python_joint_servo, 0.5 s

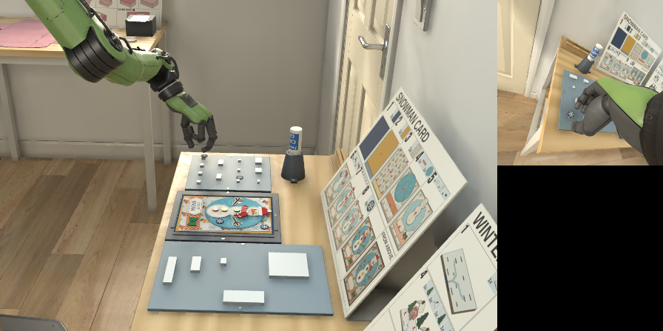R joints -10 36 83 -84 111, 298 -520 42, 1 -2 -100, -30 -95 2, 25, tips 15 27 124, 24 67 125, 6 67 125, -10 40 66. Torso joints 854. Base. Camera -995 -785 645, 89 9 -45, 12 -99 2
arm.servo_j([-0.180, 0.635, 1.440, -1.468, 1.929])
arm.gripper.move(0.025)
arm.move_thumb(0.015, 0.027, 0.124)
arm.move_index(0.024, 0.067, 0.125)
arm.move_middle(0.006, 0.067, 0.125)
arm.move_ring(-0.010, 0.040, 0.066)
torso.move(0.854)
base.move(0.000, 0.000, 0.000)

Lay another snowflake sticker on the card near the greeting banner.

arm.gripper.move(0.026)
arm.move_middle(0.006, 0.066, 0.126)
base.move(0.000, 0.000, 0.003)
